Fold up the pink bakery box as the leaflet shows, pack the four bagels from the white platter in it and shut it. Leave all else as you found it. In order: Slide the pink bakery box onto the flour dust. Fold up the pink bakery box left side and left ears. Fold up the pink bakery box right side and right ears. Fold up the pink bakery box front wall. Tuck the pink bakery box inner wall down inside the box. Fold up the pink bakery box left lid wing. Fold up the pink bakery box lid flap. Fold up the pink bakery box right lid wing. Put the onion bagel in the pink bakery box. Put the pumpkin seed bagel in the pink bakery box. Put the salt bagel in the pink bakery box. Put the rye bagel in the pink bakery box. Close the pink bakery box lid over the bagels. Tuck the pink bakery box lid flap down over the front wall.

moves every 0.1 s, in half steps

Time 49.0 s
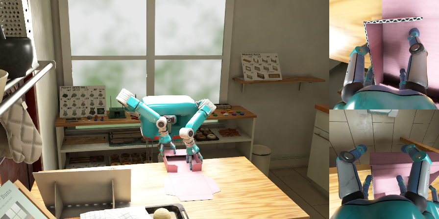C515 R509710741513599503584490447097t500445623i554500623m500556624r445500624e442616748 L556715713534594505445524420089t500572624i531500626m500469626r427500623e576637765

R509480505486500569500 Li516500498m500482497
R532488513493508540500m500495500 Lt500501499i525500497m500469494
R557496517500516506500m500494500 Lt500502498i530500497m500464494
R566508517503510479500e523512499 Li530500498m500470498
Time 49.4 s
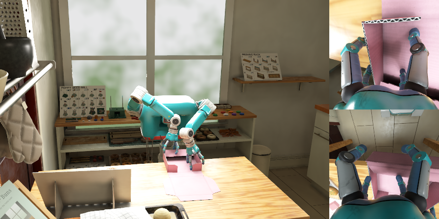C515 R514707743485599498580511441094t500445623i554500623m500553623r442500623e462614751 L556715713534594505445525420115t500572624i552500624m500444623r428500624e576637765

R560520514504502469500e502516491 Lt500502498m500482500
R546532515505498477500m500500501r500500499e511522491 Lt500503498m500493501r500500499
R540538518r498500500 Lt500503498m500500501
R544536523m500501501r499500500 Lt500504498
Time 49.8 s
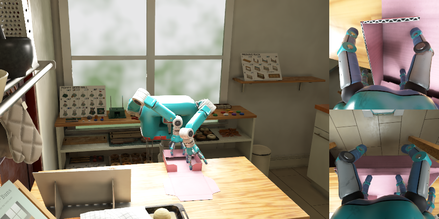C515 R526712746500600500580500440095t500445623i554500623m500553623r445500623e466618750 L556715713534594506445525420126t500573622i573500623m500426623r427500623e576637765

R542532528 Lt500504499
R541522529506500500500m500499500
R541512532510500501500m500499500 Lt500503500r500500501
R531504534511498502500r503500500 Lt500502500
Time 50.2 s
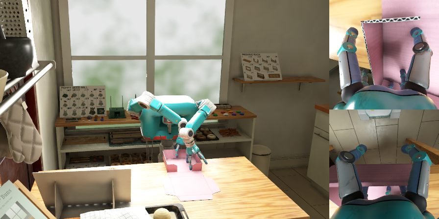C515 R535717751500600502580501440098t500445623i554500623m500556623r441500623e474623751 L556715713534594505445524420126t500573622i573500623m500427623r427500622e576636765

R520496534510498501500r506500501
R510494534m500495501r509500501 Lt500502500
R504492534504496501500m500492501r513500502 Lt500501500
R501492531m500489501r515500502
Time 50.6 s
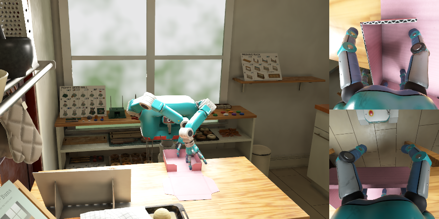C515 R537716754500600505579504439103t500445623i554500623m500562622r436500622e476624751 L555715713534594504444524421126t500570624i573500623m500427623r427500623e576636765

R501492528m500487502r517500502 Lt500504499
R500492524m500484502r519500502 Lr501500501
Rm500482501r520500501 Lt500507498
Rm500480501r522500501 Lr502500501
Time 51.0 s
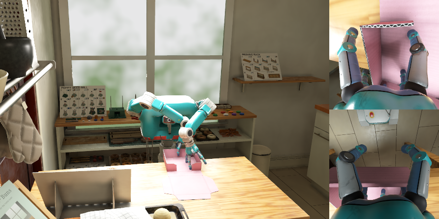C515 R537715756499600506580504440105t500445623i554500623m500563622r437500622e475623752 L554715713533594503443523421126t500568625i573500623m500427623r425500622e576635765

Rm500479501r523500501 Lt500508497
Rm500478501r524500501 Lt500508497r504500502
Rm500477500r525500500 Lr505500502
Rm500475500r526500500 Lt500509496r506500502
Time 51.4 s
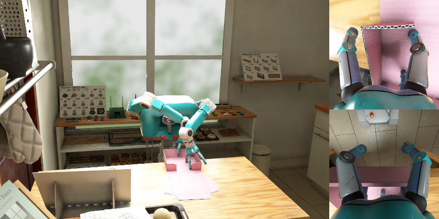C515 R537715756499600506580505440103t500445623i554500623m500562622r439500622e475623752 L555715713533594503443523421126t500569624i573500623m500427623r424500622e576635765

Rm500474500r527500500 L506526503
R501498517m500474500 Lr507500503
R503498508503500500500m500473499r528500499e504496504 Lr508500503
R504500498503502500500m500473499r528500499 Lr509500503
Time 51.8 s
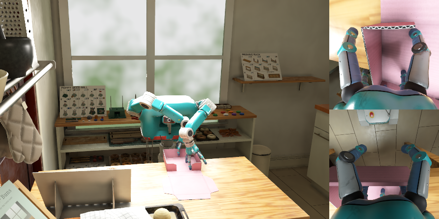C515 R537715755499600506579504439099t500445623i554500623m500558622r443500623e476623752 L555715713533594504444523421126t500571623i573500623m500427623r424500622e576636765

R503506494m500474499r527500499 Lt500507498r510500504
R500516497 Lr511500504
R499520501m500484499r518500499
R499520507m500488500r514500499 Lr512500505
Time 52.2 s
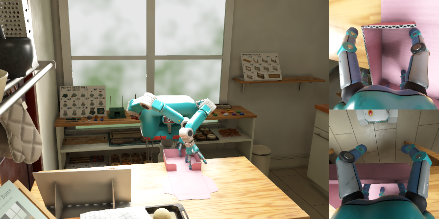C515 R538716753500600506579504439085t500445623i554500623m500544622r455500623e476624751 L555715713533594504444523420126t500571624i573500623m500427623r424500622e576636765

R496518516m500492501r510500500
R496514526m500495501r507500500 Lr513500505
R493510531m500497501r505500501 Lr514500505
R493506537m500499501r504500501 Lt500507497
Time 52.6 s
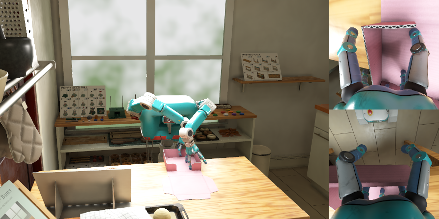C515 R538716754500600504579503439087t500445623i554500623m500545623r454500623e476624752 L555715713533594504444523420126t500571624i573500623m500427623r424500622e576636765

R493504537m500499501r503500501 Lr515500505
R493500537m500500501r503500501 Lt500508497r515500505
R494498530m500501501r501500501 Lr516500505
R498494523m500501500r501500500 Lr517500506
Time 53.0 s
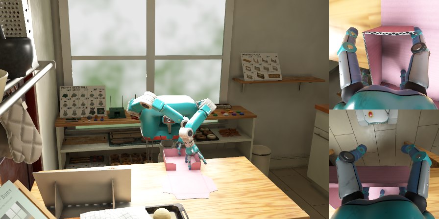C515 R537716757500600505579503439093t500445623i554500623m500551624r450500624e476623752 L554715713533594504444523421126t500573623i573500623m500427623r424500622e576636765

Rm500499500r502500500 Lr517500506
Rm500498500r503500499 Lr518500506
R496498516m500497500 Lr519500506
Lt500505498
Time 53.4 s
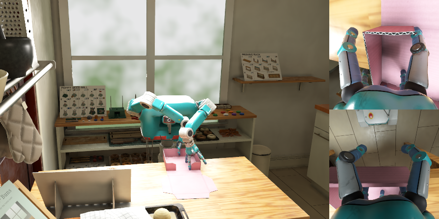C515 R537715757500600506579504439097t500445623i554500623m500555624r445500623e476623752 L554715713533594504444523420126t500573623i573500623m500427623r424500622e576636765

R498498514501500499500m500496500 Lr520500506
R496490510502508472500m500495500e462476495
R493480507503518438500e412456487 Lr521500506
R488480508504518439500e413464488 Lt500504498
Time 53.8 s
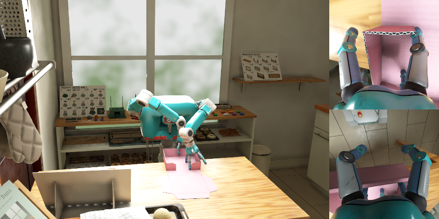C515 R538713758522597505574487434094t500445623i554500623m500553623r442500623e467618751 L554715713533594504444523420126t500574623i573500623m500427623r425500622e576636765

R488486508505510459500m500499500r510500501e440484491 Lr522500506
R489492506503504470500m500502500r511500501e462492495
R489494506503504473500m500503500r512500501e475482504 Lr522500506
R490494505502504474500r513500501e482484505 Lt500503499r522500506
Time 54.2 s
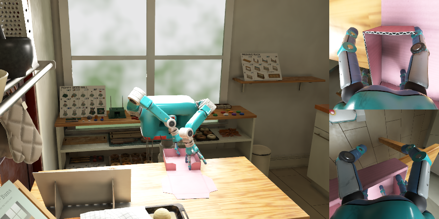C515 R537711758548588505566468432094t500445623i554500623m500553624r441500623e457615750 L554715713533594505445523420126t500574623i573500623m500427623r426500623e576636765

R490496508503504476500r513500500e466508490 Lr522500506
R488496508502498474500r514500500e433548466 Lr523500506
R476498511491476468500r514500500 Lt500502499
R465502514478452461500r514500500
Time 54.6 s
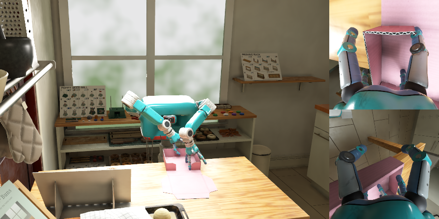C515 R534710759564576507563452438096t500445623i554500623m500554624r444500623e444623744 L554715713533594504444523420126t500574623i573500623m500427623r426500623e576636765

R461508516473436464500
R462510514472430472500r512500500 Lr523500506
R464512510469428477500 Lt500502499
R465516506471432479500 Lr524500506
